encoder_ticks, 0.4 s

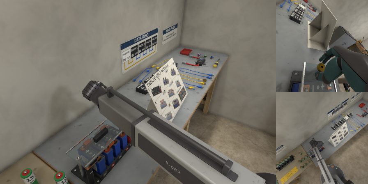R joints 12 90 169 -36 -101 104, 641 -244 152, 0 0 -100, -50 -87 1, 35, tips 14 22 122, 23 72 123, 6 72 122, -9 32 78, -18 32 70. Torso joints 698. Base. Camera 178 282 762, 46 -70 -55, -83 -55 0
2188,3076,169,1637,901,3228,35,14,22,122,23,72,123,6,72,122,-9,32,78,-18,32,70,698,0,0,2048

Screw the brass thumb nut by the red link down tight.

2201,3077,95,1650,1175,2852,35,15,22,122,23,72,123,7,72,122,-9,32,78,-18,32,71,698,0,0,2048
